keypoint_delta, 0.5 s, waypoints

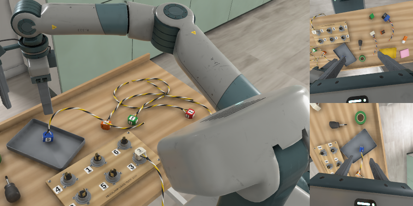R -269 656 705, 0 100 0, -34 0 94, 65. L -356 529 512, 0 100 0, -73 0 -68, 128. Camera 816, 4 67 74, 100 -6 0

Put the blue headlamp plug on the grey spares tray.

done
